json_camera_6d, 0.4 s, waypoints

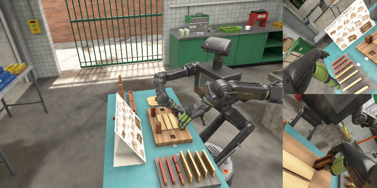R 279 177 1265, 23 92 32, 97 -24 0, 24, tips 16 27 124, 24 65 125, 6 66 125, -10 43 56, -22 42 51. L 244 146 908, 6 87 49, 100 -6 -1, 96, tips 15 12 123, 21 -106 124, 4 -106 125, -13 -107 122, -28 -104 102. Base. Camera 903, -6 -87 -49
{"right": {"position": [0.279, 0.177, 1.265], "rotation": [-0.075, -0.308, 0.948, 0.971, -0.238, 0.000], "gripper": 0.024, "thumb": [0.016, 0.027, 0.124], "index": [0.024, 0.065, 0.125], "middle": [0.006, 0.066, 0.125], "ring": [-0.010, 0.043, 0.056], "little": [-0.022, 0.042, 0.051]}, "left": {"position": [0.244, 0.146, 0.908], "rotation": [-0.025, -0.491, 0.871, 0.998, -0.064, -0.008], "gripper": 0.096, "thumb": [0.015, 0.012, 0.123], "index": [0.021, -0.106, 0.124], "middle": [0.004, -0.106, 0.125], "ring": [-0.013, -0.107, 0.122], "little": [-0.028, -0.104, 0.102]}, "base": [0.000, 0.000, 0.000]}

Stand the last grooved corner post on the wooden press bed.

{"right": {"position": [0.280, 0.194, 1.274], "rotation": [-0.075, -0.309, 0.948, 0.971, -0.239, -0.001], "gripper": 0.009, "thumb": [0.016, 0.036, 0.121], "index": [0.024, 0.061, 0.124], "middle": [0.006, 0.061, 0.123], "ring": [-0.011, 0.043, 0.056], "little": [-0.022, 0.042, 0.051]}, "left": {"position": [0.244, 0.146, 0.908], "rotation": [-0.025, -0.491, 0.871, 0.998, -0.064, -0.008], "gripper": 0.096, "thumb": [0.015, 0.012, 0.123], "index": [0.021, -0.106, 0.124], "middle": [0.004, -0.106, 0.125], "ring": [-0.013, -0.107, 0.122], "little": [-0.028, -0.104, 0.102]}, "base": [0.000, 0.000, 0.000]}
